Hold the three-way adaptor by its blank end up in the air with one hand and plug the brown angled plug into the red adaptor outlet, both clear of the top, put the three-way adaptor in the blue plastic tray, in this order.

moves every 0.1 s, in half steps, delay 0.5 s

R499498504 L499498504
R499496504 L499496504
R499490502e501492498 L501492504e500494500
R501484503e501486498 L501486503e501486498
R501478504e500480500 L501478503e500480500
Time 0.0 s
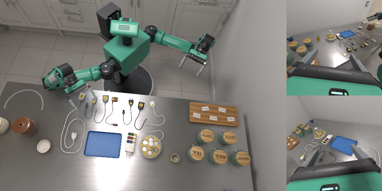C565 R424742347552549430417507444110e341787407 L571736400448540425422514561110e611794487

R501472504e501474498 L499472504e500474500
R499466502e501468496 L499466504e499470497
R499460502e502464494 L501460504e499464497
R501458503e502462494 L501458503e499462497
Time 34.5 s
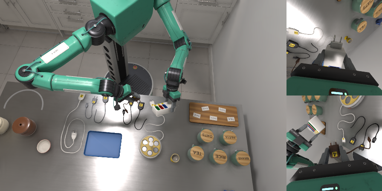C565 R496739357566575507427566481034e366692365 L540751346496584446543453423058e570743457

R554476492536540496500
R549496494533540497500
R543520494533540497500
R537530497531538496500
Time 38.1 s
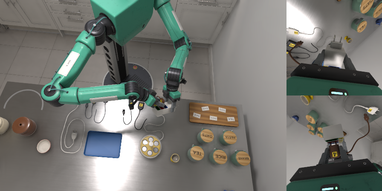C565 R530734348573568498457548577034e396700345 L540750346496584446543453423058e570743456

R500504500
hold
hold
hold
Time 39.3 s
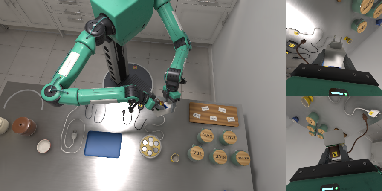C565 R530738345573568498458548577034e395701345 L541751346497584446543453423058e570742456

hold
hold
hold
R501498504
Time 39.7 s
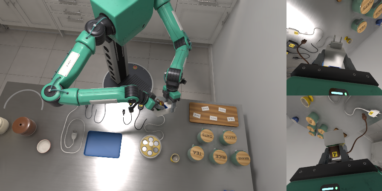C565 R530738345573568498458548577034e395701345 L541751346497584446543453423058e570742456

hold
R501498504500500500500
hold
hold
hold
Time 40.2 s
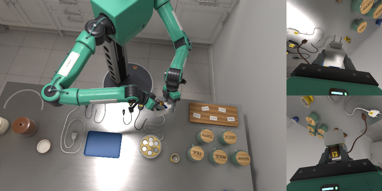C565 R530738345573568498458548577034e395701345 L541751346497584446543453423058e570742456

R501498504
hold
R501498504500500500518
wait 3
R499496504
R489488502497500501500
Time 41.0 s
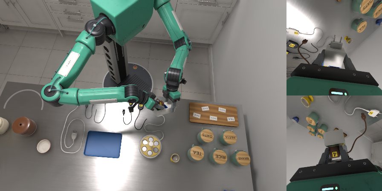C565 R529738345573568498458548577034e395701346 L541751346496584446543453423058e570742456

R475480499497498501540
R467474498489492496540 L499498504499502502500
R465474498476484491539 L499498504497502503500
R470476500467476490500 L499498502496502505500
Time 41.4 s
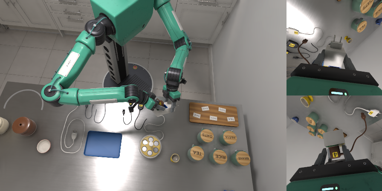C565 R530738345573568498458547577052e395701345 L540750346496584446543453423058e570743456

R478480501461472490500 L498500499495504507500
R485484501458472491500 L498502499494506511500
R489486502458472493500 L496502499493508512500
R495492502459472496500 L494502498491508514500
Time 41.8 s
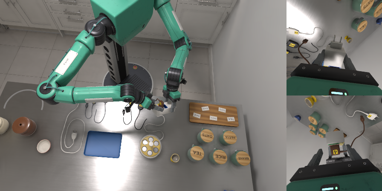C565 R524734344575567497455553572092e391699348 L540751346495584446542453423058e570743457

R502498505458472499500 L495502496491508514500
R505500504457470501500 L495502496491510514500
R506500502459470502500 L494500498492510516500
R506502502461470503500 L492500497492510516500
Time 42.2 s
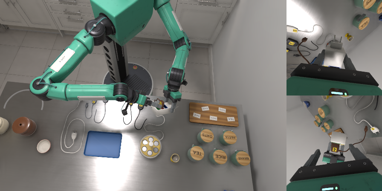C565 R520730344580560495448573543099e383698352 L540751345488581443543453423058e570745458

R505502504461468503500 L492502497490510516500
R503502503463466503500 L492502497491508514500
R501502503464464504500 L494500498491506512500
R499504502465462502500 L494498500494506511500
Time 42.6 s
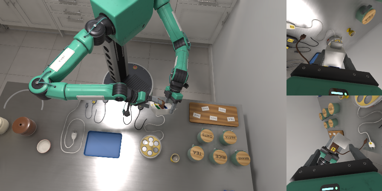C565 R520730344581558494443582506099e381698353 L539752344476576439542452423058e570748460

R500506500467462503500 L494498500495506509500
R506512500474466501500 L496498501495504507500
R516518502479472499500 L497498501498502506500
R528524504487484500500
